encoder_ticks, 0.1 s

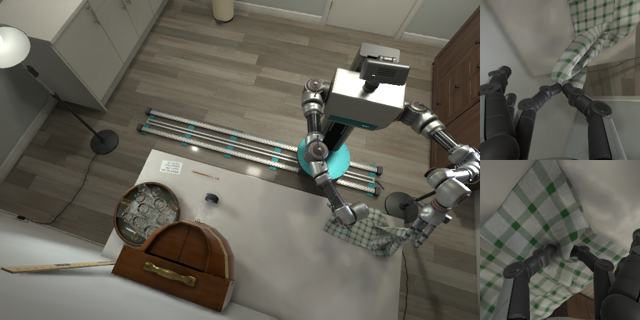R joints 87 -9 -97 34 -86 85 0, 644 78 798, -2 -1 -100, -73 -68 2, 13, tips 0 -15 144, 23 101 131, 0 16 146, -23 98 133. L joints 108 39 -76 91 85 -100 25, 689 281 1141, 42 0 -91, -82 43 -38, 0, tips 0 12 146, 23 -78 145, 0 -4 148, -23 -78 145. Torso joints 564. Base. Camera 1069 -324 2272, -37 -15 -92, -31 95 -3
3042,1943,949,2439,1066,3021,2053,13,0,-15,144,23,101,131,0,16,146,-23,98,133,3282,2496,1180,3087,3014,914,2337,0,0,12,146,23,-78,145,0,-4,148,-23,-78,145,564,0,0,2048

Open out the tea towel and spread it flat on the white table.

3041,1942,949,2437,1066,3020,2051,44,0,-35,145,23,103,130,0,34,147,-23,101,131,3282,2495,1180,3086,3014,914,2336,0,0,-5,138,23,-77,145,0,18,135,-23,-77,145,563,0,0,2048
